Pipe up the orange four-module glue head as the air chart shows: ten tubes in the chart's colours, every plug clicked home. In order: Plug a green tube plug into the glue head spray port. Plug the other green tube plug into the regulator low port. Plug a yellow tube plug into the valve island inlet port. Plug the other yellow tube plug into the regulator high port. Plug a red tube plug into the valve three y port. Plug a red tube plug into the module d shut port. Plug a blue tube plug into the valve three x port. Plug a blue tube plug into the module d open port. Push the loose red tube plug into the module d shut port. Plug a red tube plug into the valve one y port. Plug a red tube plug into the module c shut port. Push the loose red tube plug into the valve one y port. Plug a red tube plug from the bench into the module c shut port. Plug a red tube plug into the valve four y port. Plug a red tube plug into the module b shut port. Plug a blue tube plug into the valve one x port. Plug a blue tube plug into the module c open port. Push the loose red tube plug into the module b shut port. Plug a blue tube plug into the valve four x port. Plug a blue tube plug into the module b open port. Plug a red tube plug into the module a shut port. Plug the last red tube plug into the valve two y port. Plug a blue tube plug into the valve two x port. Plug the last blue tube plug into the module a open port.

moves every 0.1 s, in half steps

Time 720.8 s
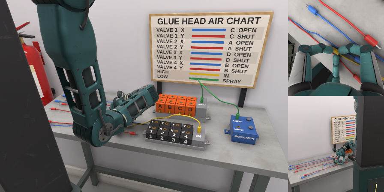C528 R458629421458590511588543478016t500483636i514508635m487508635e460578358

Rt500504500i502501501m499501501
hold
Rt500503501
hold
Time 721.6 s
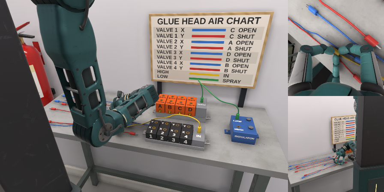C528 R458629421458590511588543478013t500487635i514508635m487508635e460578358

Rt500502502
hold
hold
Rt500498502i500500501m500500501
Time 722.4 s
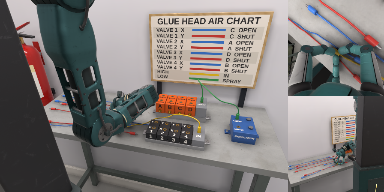C528 R458629421458590511588543478011t500490632i514508634m487508634e460578357

hold
hold
hold
R497508499t500500501i493496496m507496496
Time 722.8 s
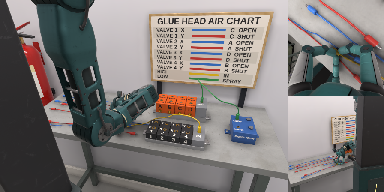C528 R458629421459590511588543478010t500492631i514508634m487508634e460578357

R497502499t500495503i497498499m503498499
R497502499t500488505i504502502m496503502
R497502499t500487505i505503502m494504502
R497502499t500488503i507504502m493504502
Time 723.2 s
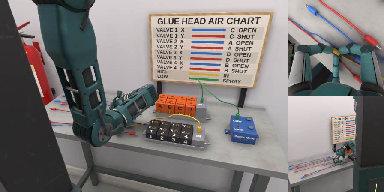C528 R458629422458590510588543478019t500480636i515509634m485509635e460578357

Rt500495501i507504503m492504503
Rt500499500i507504503m493504503
R502500499m493504503
R506490498i506503504
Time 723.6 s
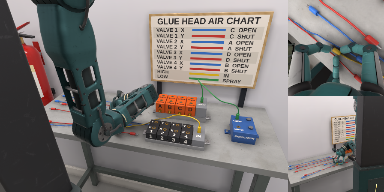C528 R457628421458590510588543478028t500478637i519511635m480511636e460578357

R512478497m494503503
R515470497m498501501
R515470497i498499499m502499499
R509482499i497498498m504498499
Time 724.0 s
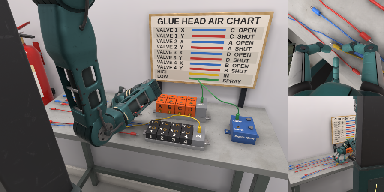C528 R460623421458590510588543478032t500478636i522513638m478513637e460578358

hold
R500498500i498499499
hold
hold
hold
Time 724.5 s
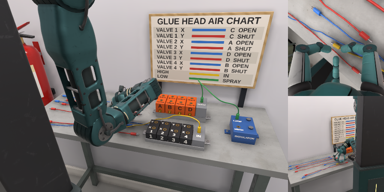C528 R460622421458590510588543478028t500478636i520511637m480511637e461578358

R500490500e500490500
R500474500e500474500
R500458500e501460502
R500452500e501456502
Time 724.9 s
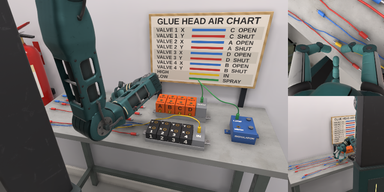C528 R460616421458590510588543478028t500478636i520511637m480511637e461574358

R500454500e500456500
R500466500e500458500
R500482500e500474500
hold
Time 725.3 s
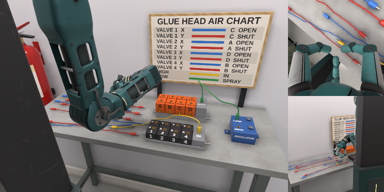C528 R460610421458590510588543478028t500478636i520511637m480511637e461566358

hold
hold
hold
R502484499512500492500
R502478496523498487500
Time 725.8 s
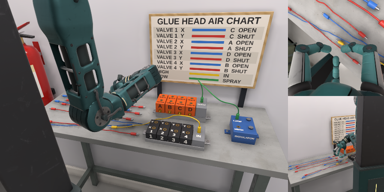C528 R461609421460591512588542479028t500478636i520511637m480511637e460566357

R505522497515498494500
R508572497500500507500t500502500i498499500m502499500
R504580502487498513500t500503498i495497497m505497497
R501556504485496513500t500501500i498499500m502499500
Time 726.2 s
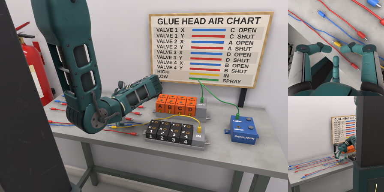C528 R461619420458589515588544481025t500479636i518510636m482510636e460566358

R498528504490498507500t500503498i495497497m505497497
R497508499497500502500t500500501i501501501m499501501
R498500497
hold
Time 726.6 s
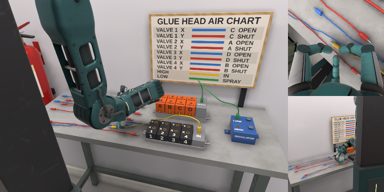C528 R461622421455589511586546480021t500481636i516509635m484509636e462566360

R500502500m499500501
R495514503t500502499i497498499m503498499
R486528505499502503500t500501500i499499500m501499500
R483530504t500503499i497498499m503498499
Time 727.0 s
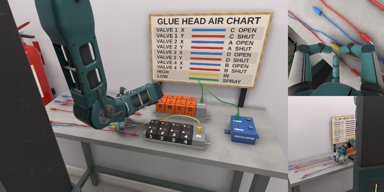C528 R460625421454588511586547480020t500481636i516509635m484509636e462566360

R487524502t500500501i500500501m500500501
R491518501
R496516501t500501501i499499501m501499501
R498514501t500505500i496498500m504498500
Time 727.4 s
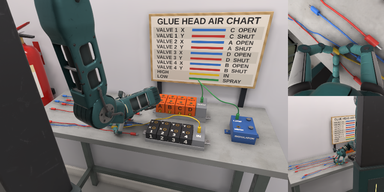C528 R458629421454588511586547480018t500482637i515509635m485509636e463566361

R498514501i497498501
Rt500505500m504498501
Ri502501501m499500500
Rt500504500
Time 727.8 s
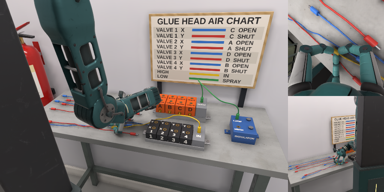C528 R458629422454588512586547480013t500485636i513507636m487508637e463566361

hold
hold
Rt500503501
hold
hold
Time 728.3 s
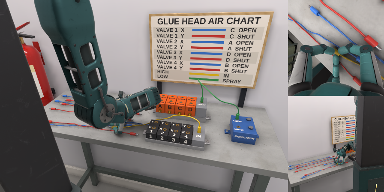C528 R458629422454588512586548480013t500487635i513508635m486508636e463566361

Rt500500502
Rt500501500i498499499m503498499
Rt500503498i494497497m507496496
Rt500506497i491495495m510495494
Rt500505497
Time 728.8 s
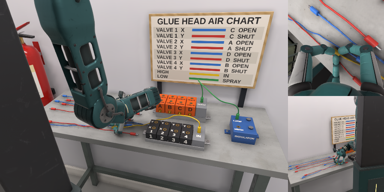C528 R458629422454588511586547480011t500489633i513508635m487508635e463566361

hold
Rt500502500
Rm510494494
R499510498
R499500498i490494495
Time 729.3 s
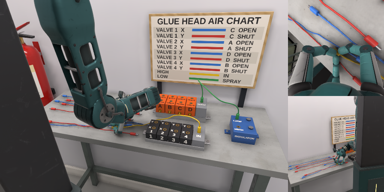C528 R458629422454588511586547480009t500492632i513508635m487508635e463566361

R499486498502500499500
R499468498510500493500t500501500i490494494m511494493
R500448500520500487500t500502500i489494493
R506422498531502479500
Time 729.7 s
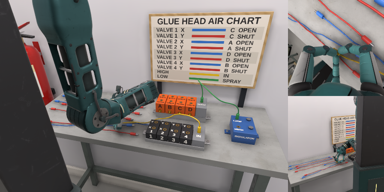C528 R458621422461590520589543484008t500494632i513507636m486508637e459566356

R509420499531504479500
R504454499m512493492
R501488502
R502502503500500500500
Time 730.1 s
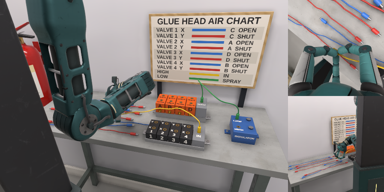C528 R459613422468590530592537487007t500495632i512507636m486508637e454565350

hold
hold
hold
hold
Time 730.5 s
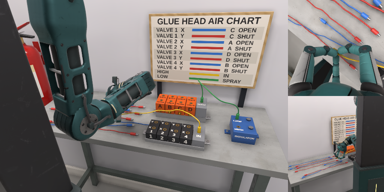C528 R459613422468590530592537487007t500495632i512507636m486508637e454565350

R500490500503500498500
R504474499510502493500
R518442502520508484500
R532412505528512477500
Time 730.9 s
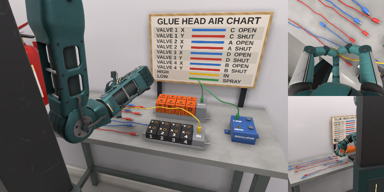C528 R462604423477588540594531487007t500495632i512507636m486508637e452565347

R547400509531516474500
R558404511529518475500
R571412512526522475500
R579418514522524475500
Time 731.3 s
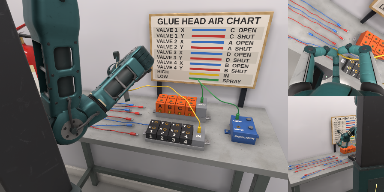C528 R473587425496582557596519480007t500495632i512507636m486508638e448564345

R588428513519524478500
R593436509517524479500
R598446506513526477500
R603452503508528473500
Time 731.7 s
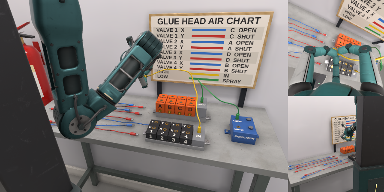C528 R496572427522572565593505463007t500495632i512507636m486508638e452565351

R607462500503530472500
R610470498499532469500
R611478493494534470500
R612486487492534474500
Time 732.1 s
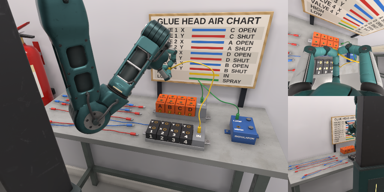C528 R520565426551566556581486443007t500495632i512507636m486508638e459566357

R610496484488534479500
R610504481487534480500
R610512477484534484500
R609520472481534486500
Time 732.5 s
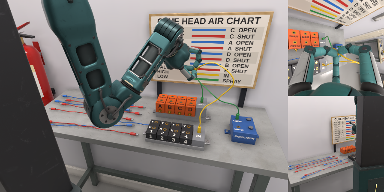C528 R543566421570563535563471428007t500495632i512507636m486508638e468565361

R606530467476532490500
R602540465473530492500
R597550461469530494500
R590558461466528496500
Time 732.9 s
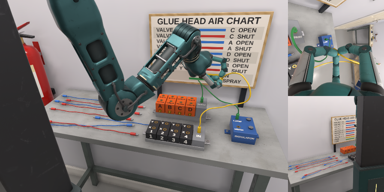C528 R565575413578563507544453424007t500495632i512507636m486508638e477564367

R582570461462524501500
R574580462459520504500
R563590465458514514500
R549598469462510523500
